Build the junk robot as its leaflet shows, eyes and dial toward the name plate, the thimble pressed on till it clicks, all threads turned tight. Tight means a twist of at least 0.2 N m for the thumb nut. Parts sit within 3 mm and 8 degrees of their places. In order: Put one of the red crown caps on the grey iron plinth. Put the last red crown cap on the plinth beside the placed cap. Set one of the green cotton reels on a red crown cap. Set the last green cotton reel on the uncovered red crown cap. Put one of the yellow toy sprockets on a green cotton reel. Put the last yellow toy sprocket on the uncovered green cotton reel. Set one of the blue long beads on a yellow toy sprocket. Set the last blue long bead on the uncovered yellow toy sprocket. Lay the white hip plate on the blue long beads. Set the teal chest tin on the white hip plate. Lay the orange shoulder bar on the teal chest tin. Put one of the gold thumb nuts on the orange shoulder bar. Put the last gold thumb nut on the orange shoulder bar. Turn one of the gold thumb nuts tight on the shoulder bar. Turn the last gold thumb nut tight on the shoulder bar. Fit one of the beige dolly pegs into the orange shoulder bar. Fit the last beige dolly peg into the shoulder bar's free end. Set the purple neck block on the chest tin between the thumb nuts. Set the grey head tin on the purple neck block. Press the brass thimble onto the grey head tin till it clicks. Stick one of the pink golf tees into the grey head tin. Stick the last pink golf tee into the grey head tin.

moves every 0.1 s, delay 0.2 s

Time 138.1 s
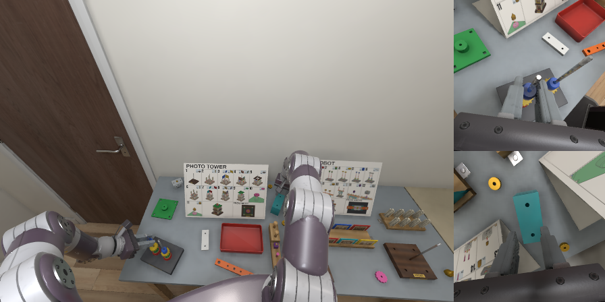C544 R574713393500600500411500545034e561609343 L424708331556571543561500421022e407601288 E483543

L500513499
L500507499
hold
hold
hold
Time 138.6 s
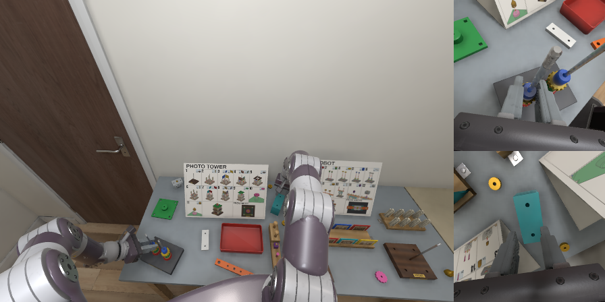C544 R574713393500600500411500545034e561609343 L424717332556571544562500421022e406611289 E483543

L500501499500500500513
hold
hold
hold
hold
hold
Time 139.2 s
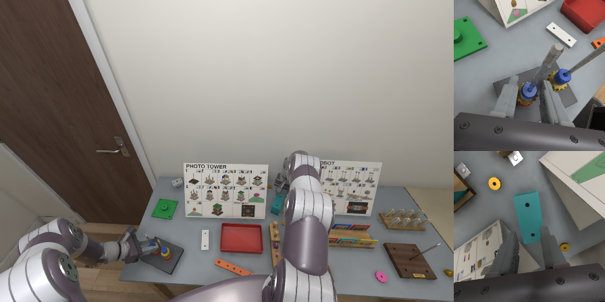C544 R574713393500600500411500545034e561609343 L424717332556571544562500421035e406611289 E483543

L500492498500500500519
L499484498
L498472497
L496461496
L493452493
L491448490500502500500
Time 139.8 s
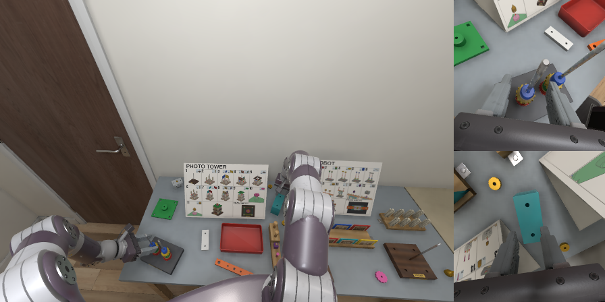C544 R574713393500600500411500545034e561609343 L423710331555571544562500421054e407605288 E483543

L492450486499509502500
L495456483497518503500
L500472481496525505500
L503489480496530507500
L505500481497532508500
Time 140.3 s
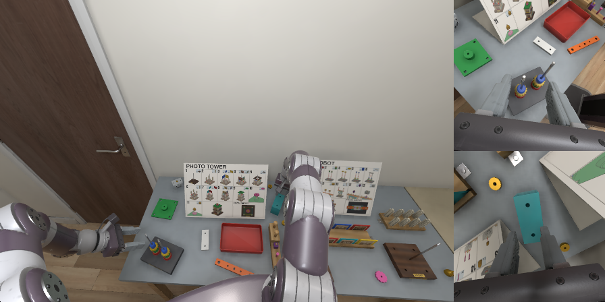C544 R574713393500600500411500545034e561609344 L420685325558574536552501414054e408582282 E483543

L506506482498533509500
L505509483500533509500
L505511484501532509500
L505511484502532509500
L504510484502532509500
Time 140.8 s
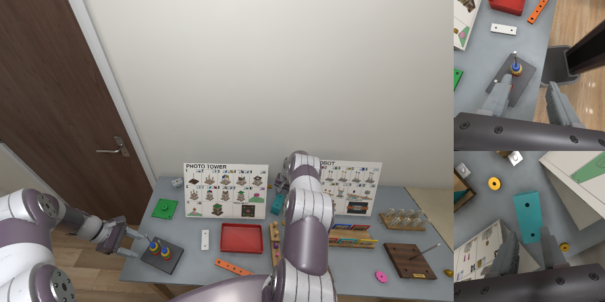C544 R574713393500600500411500545034e561609343 L422685315555584498496501400054e413579287 E483543

L504510485503531509500
L504510486505531508500
L503510487506531507500
L503510487507531506500
L504509488507531506500
